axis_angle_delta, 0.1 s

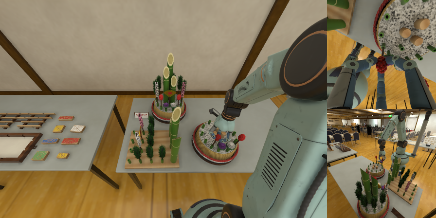R 337 -145 232, -11 3 -99, -16 -99 -1, 23, tips 0 -19 146, 17 9 146, -18 9 146. Base. Camera 49 197 817, 67 -11 -73, -16 -99 0

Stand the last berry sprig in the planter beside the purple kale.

position: 0.0 0.0 0.1; gripper: 2.4; thumb: 0.0 -0.2 0.0; index: 0.1 0.1 0.0; middle: -0.1 0.1 0.0
